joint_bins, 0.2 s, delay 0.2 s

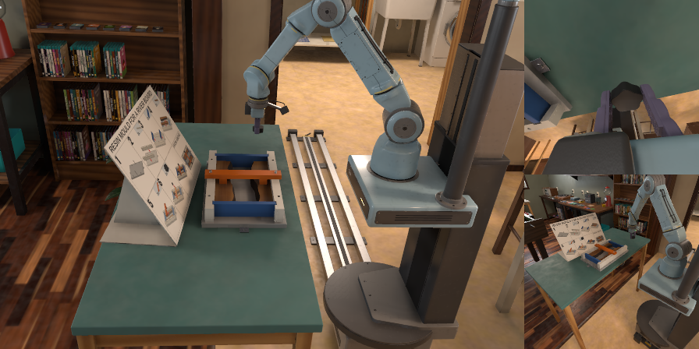R joints 12 34 -13 112 2 42 -38, 495 -171 871, -1 1 -100, -11 -99 -1, 37. Torso joints 477. Base. Camera 598 1338 1555, -7 -87 -49, -100 6 5

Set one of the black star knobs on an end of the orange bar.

113 128 136 121 118 135 126 90 128 128 128 128
